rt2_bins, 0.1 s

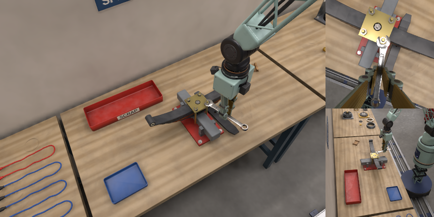R 630 99 168, 0 0 -100, 25 -97 0, 16. Base. Camera 224 539 960, 57 -23 -79, -48 -87 -9

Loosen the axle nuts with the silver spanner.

0 127 128 129 128 128 127 255 128 128 128
